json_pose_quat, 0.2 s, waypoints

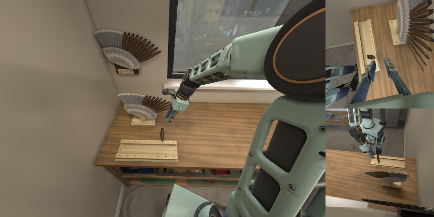R 384 306 246, -10 32 -94, 89 45 6, 30. Base. Head 24 45. Camera -6 168 737, 65 29 -71, 41 -91 0
{"arm": {"position": [0.384, 0.306, 0.246], "rotation": [0.124, -0.512, -0.843, -0.112], "gripper": 0.030}, "base": [0.000, 0.000, 0.000], "head": [0.417, 0.784]}

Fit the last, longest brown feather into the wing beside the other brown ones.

{"arm": {"position": [0.359, 0.313, 0.248], "rotation": [0.071, -0.540, -0.837, -0.059]}}
